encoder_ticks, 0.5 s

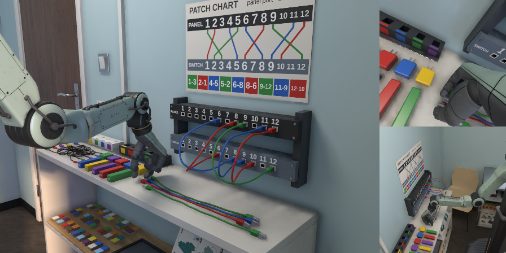R joints -89 26 71 -2 -78 28, 67 619 24, -26 -23 -94, 41 85 -32, 15, tips 19 31 148, 20 79 149, 8 52 89, -14 48 79. Torso joints 704. Base. Camera 698 -254 411, -45 87 -20, 89 45 0
1041,2348,2854,2030,1162,2368,15,19,31,148,20,79,149,8,52,89,-14,48,79,704,0,0,2048

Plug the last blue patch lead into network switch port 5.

1063,2371,2817,2037,1178,2346,18,19,31,148,19,84,151,8,52,89,-14,48,79,704,0,0,2048
